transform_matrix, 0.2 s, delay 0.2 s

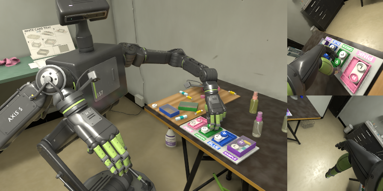R 381 -328 249, 0 0 -100, 100 0 0, 96, tips 15 -12 123, 21 106 124, 4 106 125, -13 107 122, -28 104 102. L 477 224 34, -1 0 -100, -61 79 0, 34, tips 15 -22 125, 24 -71 125, 6 -71 125, -10 -39 63, -21 -39 58. Base. Camera 709 -628 620, -51 74 -44, 84 53 -8
right matrix: 0.000 1.000 -0.003 0.381 1.000 0.000 0.001 -0.328 0.001 -0.003 -1.000 0.249; gripper: 0.096; thumb: 0.015 -0.012 0.123; index: 0.021 0.106 0.124; middle: 0.004 0.106 0.125; ring: -0.013 0.107 0.122; little: -0.028 0.104 0.102
left matrix: -0.791 -0.612 -0.005 0.477 -0.612 0.791 0.001 0.224 0.003 0.004 -1.000 0.034; gripper: 0.034; thumb: 0.015 -0.022 0.125; index: 0.024 -0.071 0.125; middle: 0.006 -0.071 0.125; ring: -0.010 -0.039 0.063; little: -0.021 -0.039 0.058
base: 0.000 0.000 0.000

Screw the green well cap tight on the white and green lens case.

right matrix: 0.000 1.000 -0.003 0.380 1.000 0.000 0.002 -0.328 0.002 -0.003 -1.000 0.249
left matrix: -0.234 -0.972 -0.008 0.475 -0.972 0.234 -0.001 0.224 0.003 0.008 -1.000 0.035; middle: 0.006 -0.070 0.125; ring: -0.010 -0.040 0.065; little: -0.021 -0.039 0.059
